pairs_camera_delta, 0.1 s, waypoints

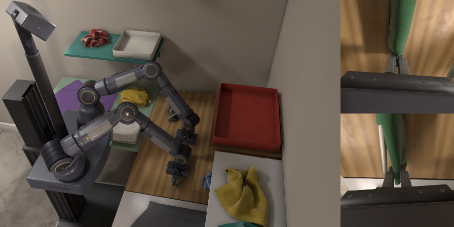R 23 334 1577, -15 68 72, 96 27 -4, 13. L 68 189 1724, -15 68 72, -96 -27 5, 4. Base. Camera 2154, -2 -71 -70

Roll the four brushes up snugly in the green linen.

R: position x=+15 y=+15 z=+10 rotation rx=+0.2 ry=+0.1 rz=-0.2 grip=-6 | L: position x=+15 y=+15 z=+9 rotation rx=+0.0 ry=+0.1 rz=-0.1 grip=+2 | base forward=+0 left=+0 turn_left=+0.0
